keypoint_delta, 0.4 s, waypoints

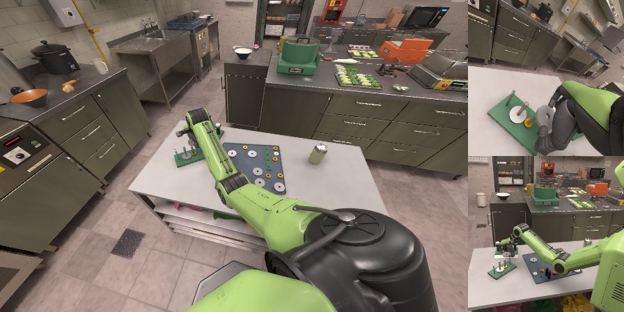R -197 528 552, 1 100 -1, -54 1 84, 26, tips 17 19 107, 16 75 107, 6 45 63, -10 42 57. Head -28 49. Camera 633, 0 75 66, 100 0 0

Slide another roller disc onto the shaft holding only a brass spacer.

R487520502490500515506499488t501513496i502487496m500500500r500500500
